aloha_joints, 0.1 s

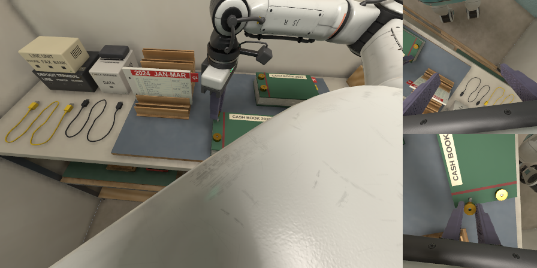R joints 87 67 -81 125 -88 95 -152, 367 -278 107, 0 1 -100, -48 88 0, 24. L joints 158 10 -121 71 -25 104 -130, 368 63 457, 0 0 -100, 0 100 0, 128. Torso joints 378. Base. Head -37 56. Camera 127 -42 475, 45 -33 -83, -60 -80 0
[2.749, 0.172, -2.105, 1.231, -0.436, 1.820, -2.267, 1.00, 1.512, 1.174, -1.422, 2.174, -1.534, 1.656, -2.645, 0.19, 0.378, 0.000, 0.000, 0.000, -0.639, 0.978]

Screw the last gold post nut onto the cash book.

[2.749, 0.172, -2.105, 1.231, -0.436, 1.820, -2.267, 1.00, 1.487, 1.201, -1.433, 2.198, -1.558, 1.632, -2.648, 0.00, 0.378, 0.000, 0.000, 0.000, -0.639, 0.977]
